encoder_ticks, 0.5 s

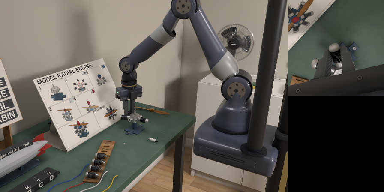R joints -13 42 91 0 48 38, 496 98 66, 0 0 -100, -43 -90 0, 20. Torso joints 542. Base. Camera -211 1162 625, 48 -81 -35, -86 -52 2
1905,2521,3082,2049,2589,2482,20,542,0,0,2048

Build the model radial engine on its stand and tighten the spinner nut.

1906,2526,3075,2049,2594,2481,35,542,0,0,2047
